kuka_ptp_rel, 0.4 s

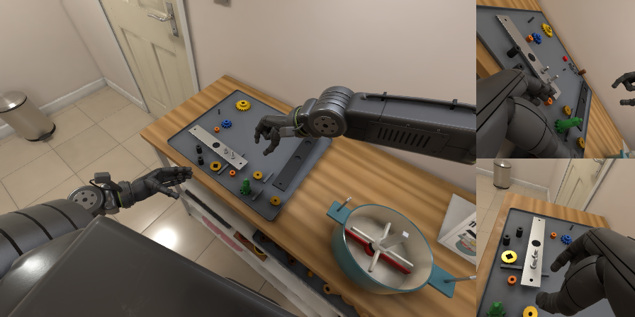R joints 95 18 -106 99 86 -34 41, 455 116 171, -26 22 -94, 64 77 0, 18, tips 13 18 104, 13 60 105, 6 36 62, -8 33 55, -18 33 50. L joints -44 13 37 129 103 -59 31, 299 266 126, 29 -96 -3, -89 -29 36, 81, tips 13 10 103, 18 -89 104, 3 -90 105, -11 -90 102, -24 -88 86. Torso joints 775. Base. Camera 119 31 585, 54 24 -81, 41 -91 0

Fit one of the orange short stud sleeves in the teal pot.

R: PTP_REL {A1 -7.06, A2 -11.69, A3 -3.57, A4 -6.51, A5 -21.57, A6 -3.14, A7 20.08}
R: GRIP(16.1)
R: SET_thumb({thumb_x 0.1, thumb_y 0.3, thumb_z 0.0})
R: SET_index({index_x 0.2, index_y 0.6, index_z -0.4})
R: SET_middle({middle_x 0.0, middle_y 0.0, middle_z 0.9})
R: SET_ring({ring_x 0.1, ring_y 0.5, ring_z 1.6})
R: SET_little({little_x 0.8, little_y 0.0, little_z -0.1})
L: PTP_REL {A1 -0.02, A2 -0.02, A3 0.03, A4 -0.02, A5 0.06, A6 -0.03, A7 -0.06}
